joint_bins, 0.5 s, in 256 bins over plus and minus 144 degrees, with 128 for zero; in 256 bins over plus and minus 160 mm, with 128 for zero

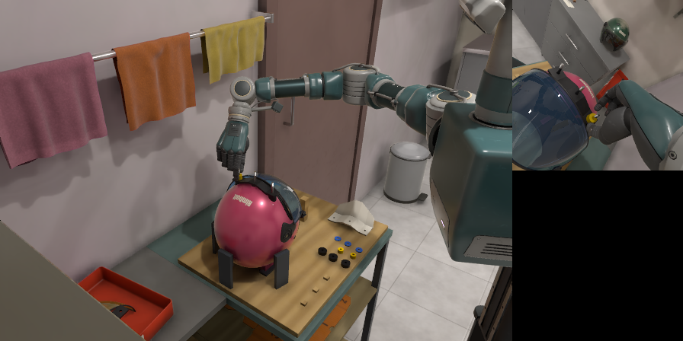R joints 79 65 -83 75 123 -77 -81, 536 -326 1066, 1 0 -100, 8 100 0, 14, tips 15 27 124, 15 67 125, 7 43 73, -10 41 65, -21 39 59. Torso joints 818. Base. Camera 330 646 1639, 14 -86 -50, -99 -16 0

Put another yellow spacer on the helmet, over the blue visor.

131 132 130 137 128 126 135 35 128 128 128 128 128 128 128 128 128 128 127 128 128 128 128 129 128 128 128
